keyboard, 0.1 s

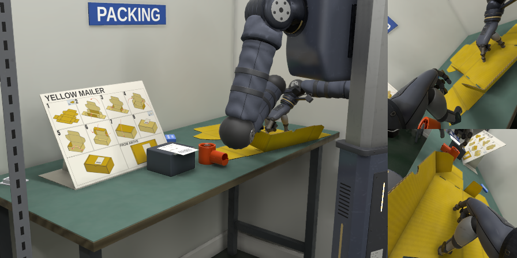R 337 472 1835, -2 100 0, -90 -2 -43, 67, tips 15 -12 123, 15 98 126, 6 43 74, -10 40 67, -22 39 59. L 212 372 1607, -10 97 23, 38 25 -89, 42, tips 15 -8 117, 15 -85 118, 6 -44 75, -10 -40 67, -22 -39 60. Base. Camera 486, 0 23 97, 100 0 0

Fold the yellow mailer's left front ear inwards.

R> x3 thumb 1 2 0 L> x1
